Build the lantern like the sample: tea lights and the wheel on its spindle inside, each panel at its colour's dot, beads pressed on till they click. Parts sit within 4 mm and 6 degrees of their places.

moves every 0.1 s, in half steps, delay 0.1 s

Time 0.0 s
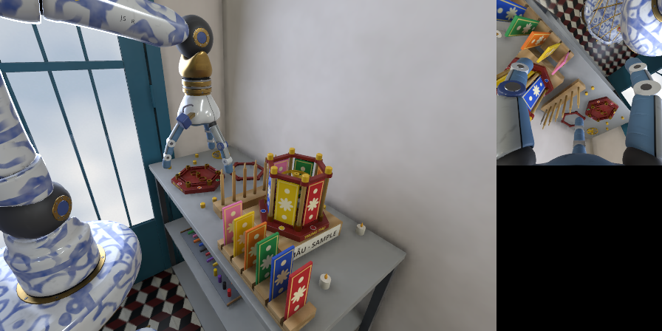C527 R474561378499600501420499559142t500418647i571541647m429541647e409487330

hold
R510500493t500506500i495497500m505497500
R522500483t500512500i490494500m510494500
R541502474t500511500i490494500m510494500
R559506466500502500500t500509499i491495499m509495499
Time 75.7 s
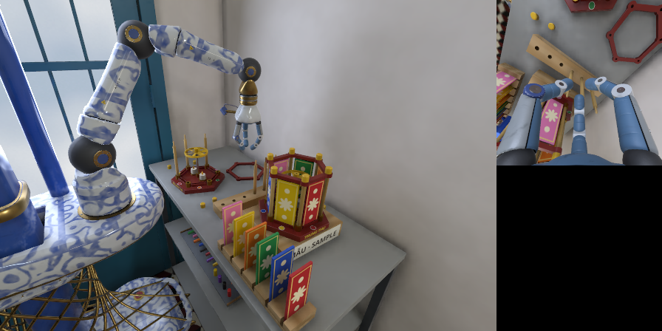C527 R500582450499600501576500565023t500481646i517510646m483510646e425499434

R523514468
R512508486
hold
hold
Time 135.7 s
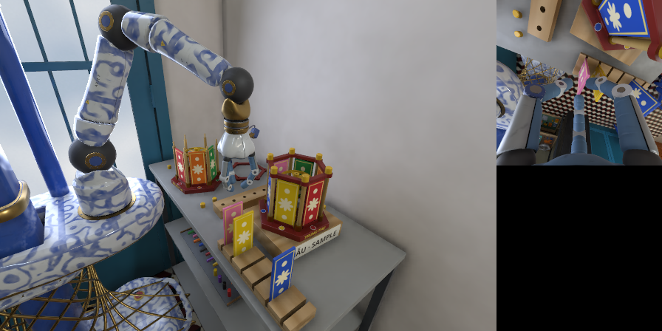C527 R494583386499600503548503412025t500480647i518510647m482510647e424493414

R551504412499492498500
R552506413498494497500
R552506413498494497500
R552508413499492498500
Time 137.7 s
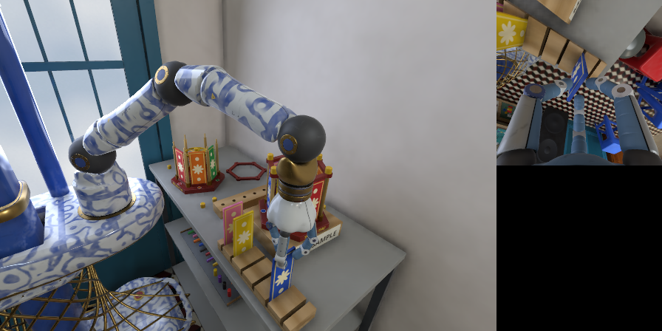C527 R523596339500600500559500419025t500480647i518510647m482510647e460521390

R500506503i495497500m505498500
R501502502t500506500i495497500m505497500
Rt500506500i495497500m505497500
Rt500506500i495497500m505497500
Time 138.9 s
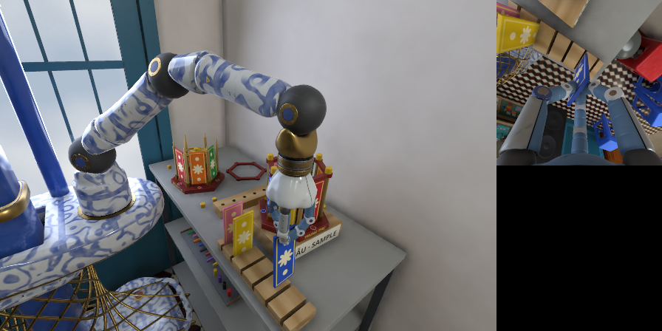C527 R522583342501600500563500422002t500489646i506506645m495505646e457517391

R474426572498468501500
R470432577498466501500m517488487
R468438581498462501500
R465444584500462503500
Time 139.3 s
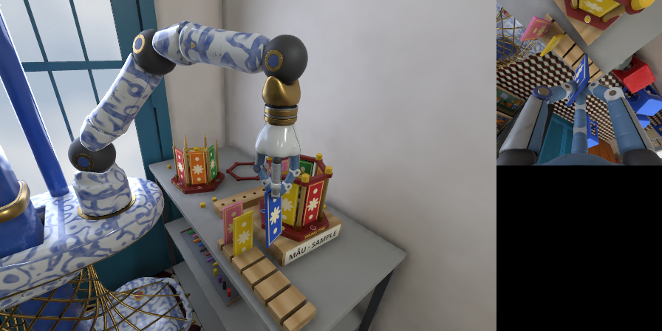C527 R516567358501600499580498440002t500489646i506505645m495505645e447505400

R464448585501464502500
R463450588501462502500
R462452589500462503500
R462456589498462501500
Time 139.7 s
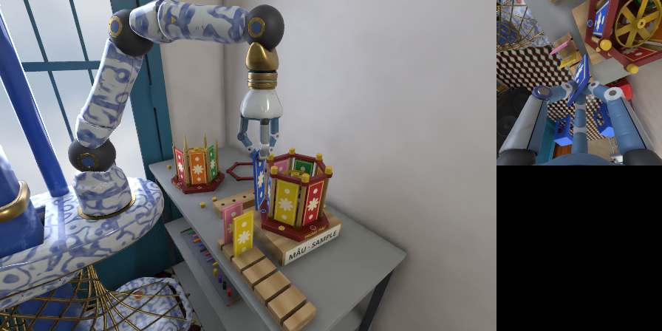C527 R508556377501600499594498466002t500489646i506505645m495505645e433496407

R460458590498462501500
R458460591500462503500
R458464591500464503500
R457466592501464502500
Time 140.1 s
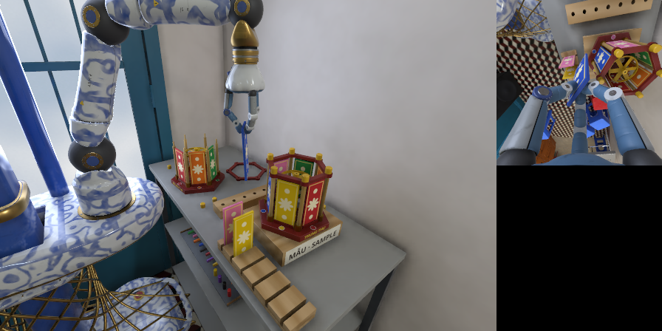C527 R498547397501600498600499495002t500489646i506505645m495505645e418490408

R456468591501462502500
R454472592500462503500
R454474592500464503500
R453478590500464503500
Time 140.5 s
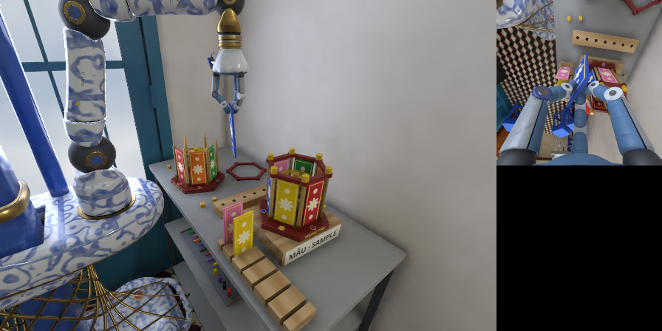C527 R490541415502600497598499520002t500489646i506505645m495505645e408487406

R453482590500462503500
R451484592500462503500
R450488590501464502500
R450492590501464502500
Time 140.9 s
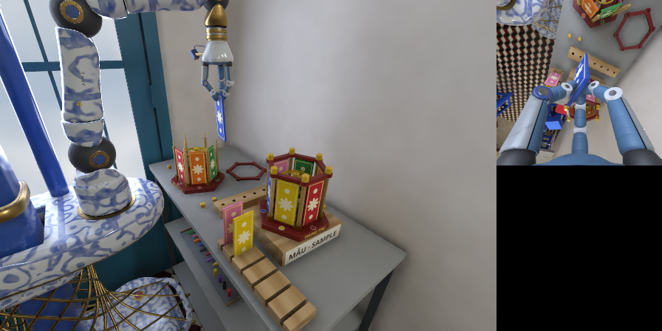C527 R477536438501600496587501550002t500489647i506505645m495505645e404487406

R450496587500462503500
R452500586500462503500
R452506583500464503500
R451514582500464503500
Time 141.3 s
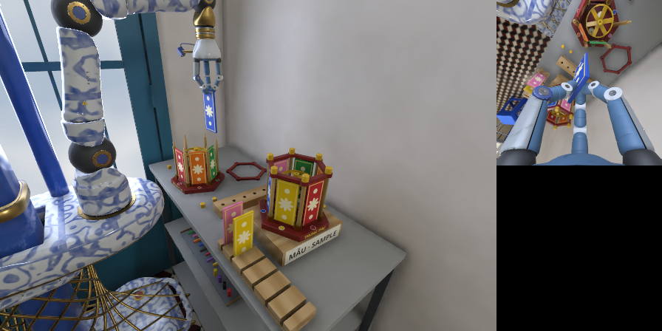C527 R466535457501600496569502573002t500489647i506505645m495505645e402487409

R452522579501462502500
R454528575501462502500
R454536569500464503500
R456544568500464503500
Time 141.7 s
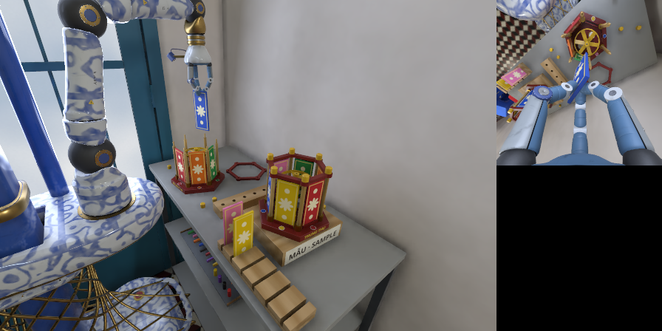C527 R455541474501600495545503589002t500489647i506505645m495505645e403487414

R460552563500462503500
R464562555501462502500
R470574547501464502500
R474584542500464503500
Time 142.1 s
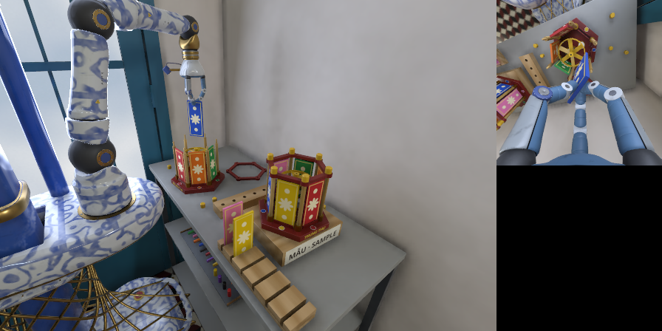C527 R447552486501600495521505598002t500489647i506505645m495505645e403489420

R481592534500464503500
R486596525500464503500e503510530
R494592515501468502500e503510528
R497584510501474502500
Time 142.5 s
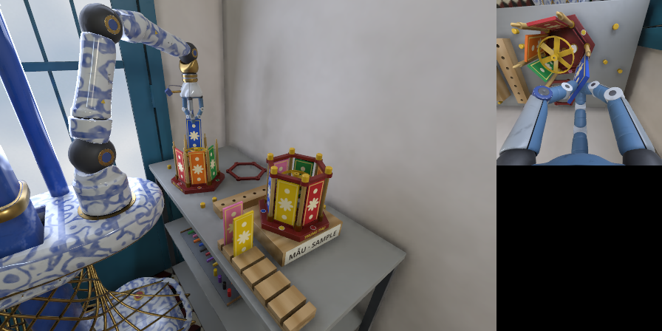C527 R442575494501600494491506599002t500489647i506505645m495505645e405491427

R502568503501480502500
R503550500500486500500
R500526500
R500508500
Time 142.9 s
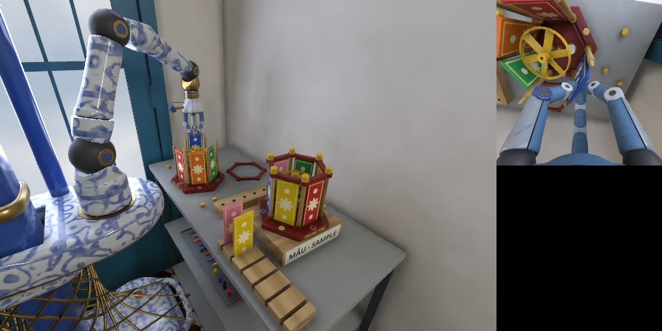C527 R442589495501600494477506597002t500489647i506505645m495505645e407493432

hold
hold
R500502497502502496500
R500508497504502492500
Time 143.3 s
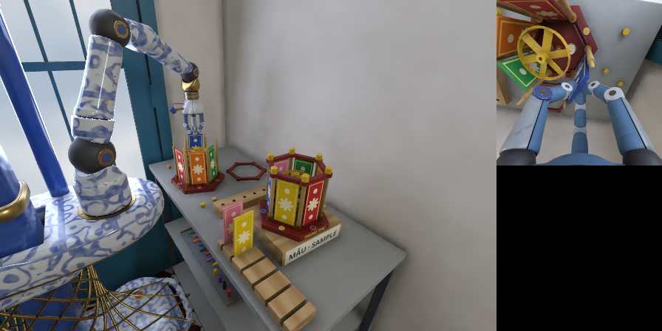C527 R442589495501600495477506597002t500489647i506505645m495505645e407493432

R499514498
R500520500
R500522500
R500520500
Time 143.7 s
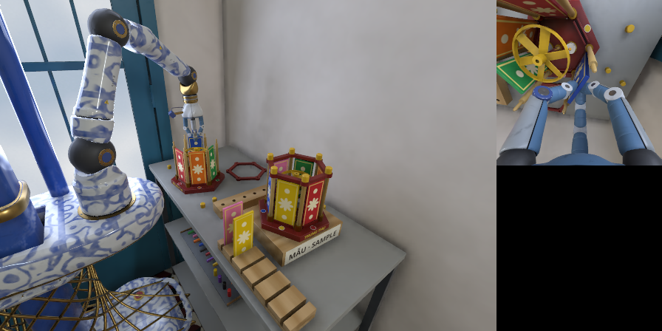C527 R442593494504600496478505597002t500489647i506505645m495505645e406493432

R500512500
hold
hold
R502504499500496500500
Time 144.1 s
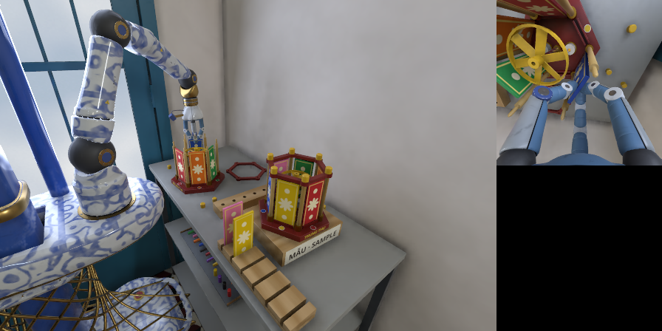C527 R442595494505600496478505597002t500489647i506505645m495505645e407493433

R503508500500492500500t500515492i487491491m513490490
R503510500500494500500t500513494i490492494m511491493
R503512500t500511495i492493495m509492494
Rt500510496i493494496m507493495
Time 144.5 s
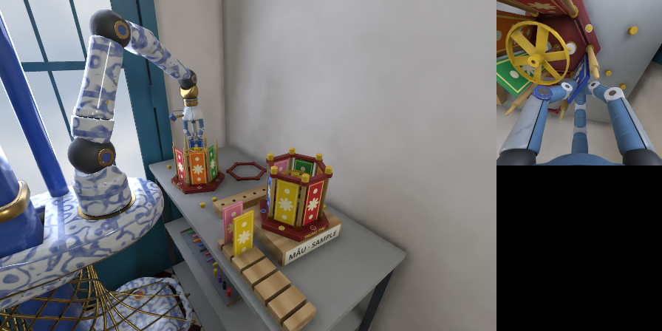C527 R442596494505600496474505597002t500489647i506506645m495505646e407494433

Rt500509495i494494496m507494495
Rt500509496i495495497m506494496
hold
Rt500508496
R500502500t500506497i496496498m504496497
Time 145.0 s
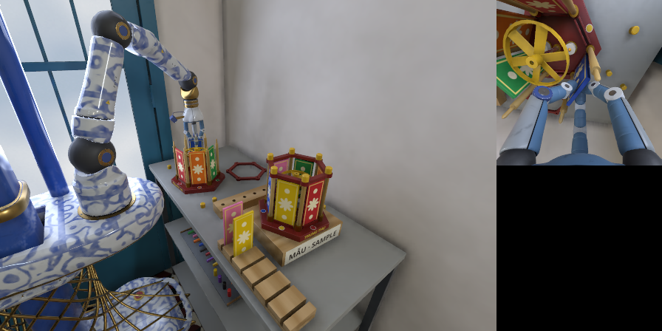C527 R443597494505600496475505597003t500488647i506506645m494505646e407494434

Rt500502499i499499499m501499499
R500504500t500499500i501500500m499500500
Rt500499500i501501500m499500500
R500504500t500498500i502501500m499501500
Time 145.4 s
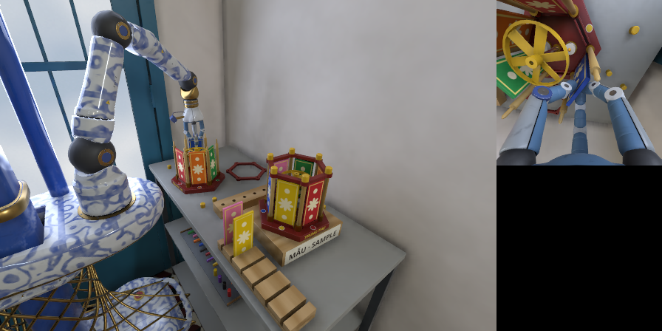C527 R443597495505600496475505597005t500487647i507506645m493506646e407494434

R500504500t500498500i502501500m498501500
Rt500495499i505502500m494503499
R500494500t500492499i509504501m490505500
R500488500t500494499i509503501m491504500
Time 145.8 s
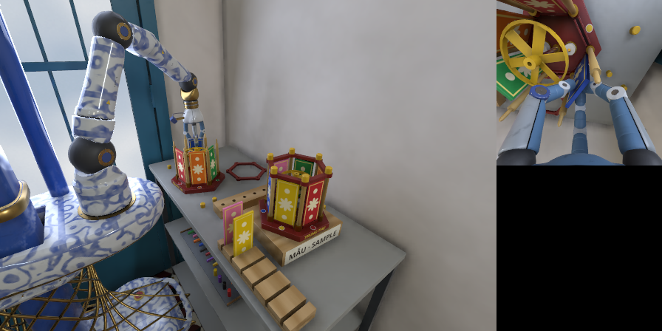C527 R443598495505600496475505597011t500484647i510508645m491507646e408494434

R499484498t500497500
R499484498m497501501
R500482500
R501480502
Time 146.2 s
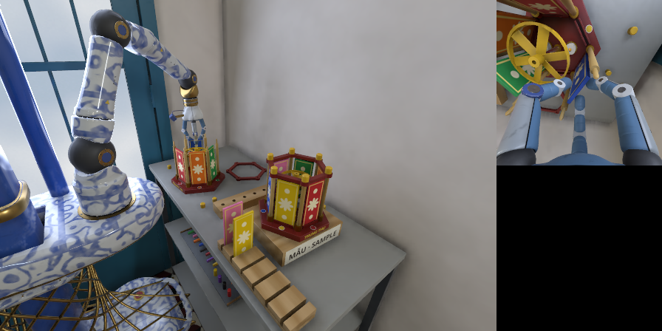C527 R442595494505600496475505597026t500478647i518510646m483511646e407493433

R502466499m499499500
R502452493t500501500m500499500
R510444470498496501500t500504499i496498499m505497498
R519442446498494501500t500501500i499500500m501499500
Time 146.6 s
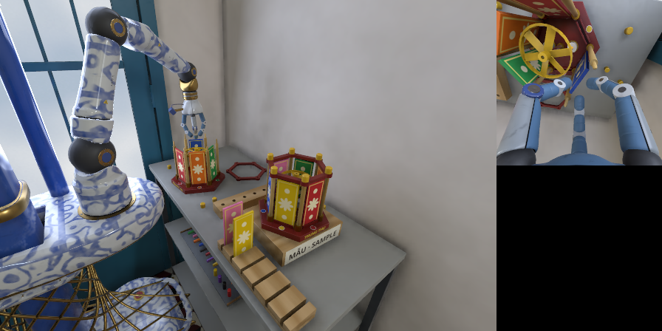C527 R443587494505600496474505597028t500478647i518511646m481511647e406492430

R528456424501492502500
R534474412500490503500
R539488406498490501500
R541496404498490501500
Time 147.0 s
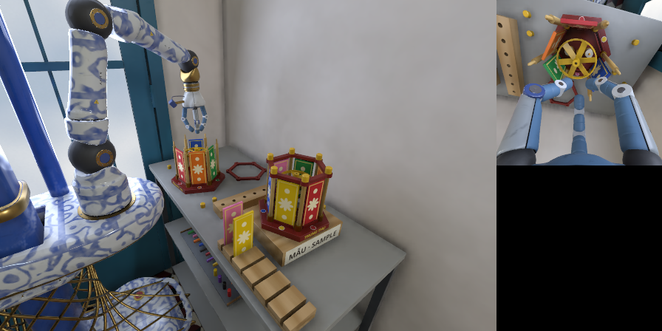C527 R448578481504600498469504595024t500480647i517510646m483510647e403488417

R541498404498490501500
R542500406498492501500
R544504405498492501500
R542504406498492501500
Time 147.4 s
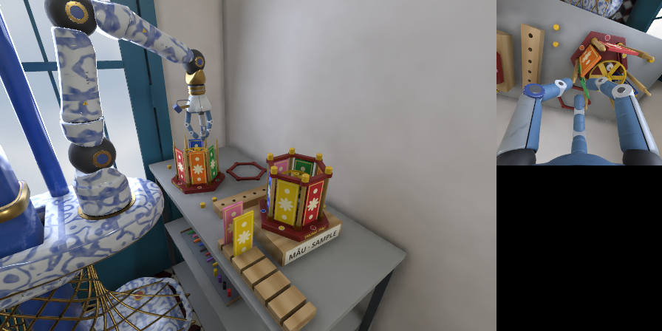C527 R458577457503600498461503592025t500479647i517510646m482510647e400486407

R543504408500492500500
R543506408500492500500
R545508406498494501500
R545508406498494501500
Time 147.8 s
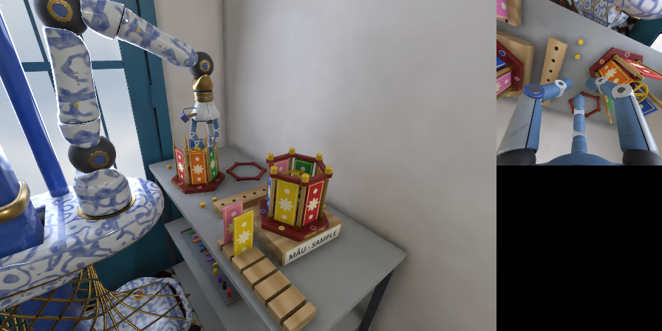C527 R468578437502600499456502590025t500479647i517510646m482510647e399486402

R545508406498492501500
R543508408500492500500
R544510409500494500500
R546512408498494501500
